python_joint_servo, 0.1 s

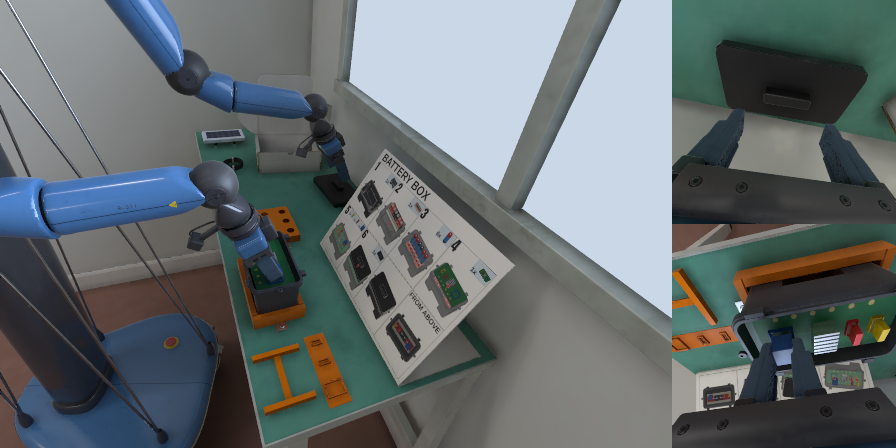R joints -17 -8 101 1 -70 -1, 454 -100 114, 37 12 -92, -31 95 0, 21. L joints 16 21 59 -3 -56 7, 623 376 85, 39 15 -91, -36 93 0, 86. Torso joints 789. Base. Camera 505 -624 621, 10 80 -60, 99 -6 8
right.servo_j([-0.296, -0.143, 1.770, 0.009, -1.222, -0.021])
right.gripper.move(0.021)
left.servo_j([0.271, 0.375, 1.024, -0.052, -0.973, 0.121])
left.gripper.move(0.086)
torso.move(0.789)
base.move(0.000, 0.000, 0.000)

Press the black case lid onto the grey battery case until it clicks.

right.servo_j([-0.297, -0.142, 1.746, 0.008, -1.198, -0.021])
right.gripper.move(0.013)
